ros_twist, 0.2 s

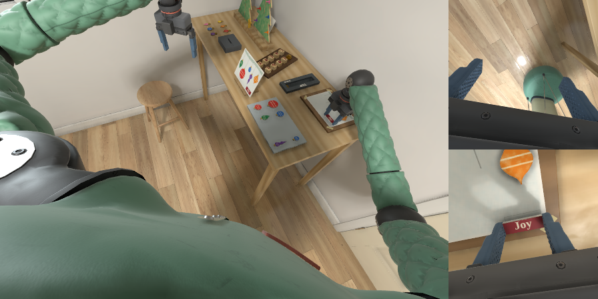R 834 -230 39, 0 0 -100, -74 -67 0, 53. L 676 432 308, 0 0 -100, 0 -100 0, 110. Base. Head 22 60. Camera 125 29 720, 46 19 -87, 38 -93 0

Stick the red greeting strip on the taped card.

right_twist: {linear: {x: -0.004, y: 0.000, z: -0.037}, angular: {x: 0.00, y: 0.00, z: 0.00}}
right_gripper: {position: 0.050}
left_twist: {linear: {x: 0.000, y: 0.000, z: 0.000}, angular: {x: 0.00, y: 0.00, z: 0.00}}
left_gripper: {position: 0.110}
cmd_vel: {linear: {x: 0.000, y: 0.000}, angular: {z: 0.00}}
head: {pan: 0.00, tilt: 0.00}
